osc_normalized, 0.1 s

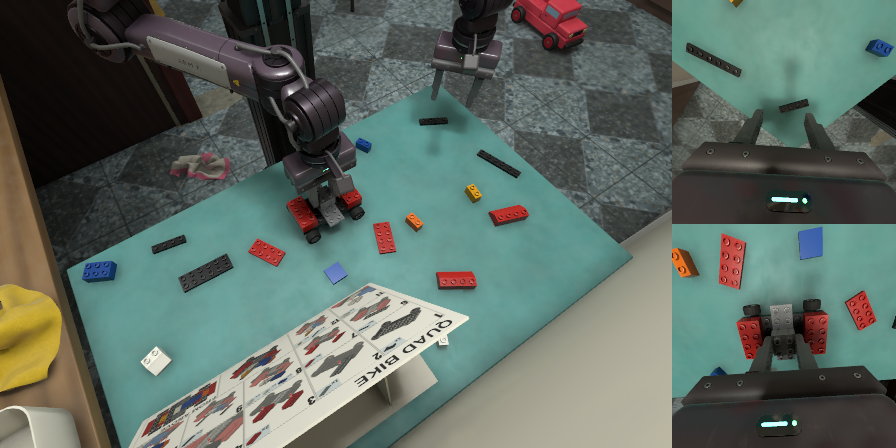R 295 -112 67, 0 0 -100, -3 -100 0, 31. L 255 223 96, 0 0 -100, -78 -62 0, 60. Base. Camera 627 -283 644, -41 24 -88, 54 84 -2

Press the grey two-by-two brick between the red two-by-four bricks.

[0.000, 0.000, 0.000, -0.003, 0.006, -0.001, 0.64, 0.000, 0.000, 0.000, 0.000, 0.000, 0.000, -0.08, 0.000, 0.000, 0.000]
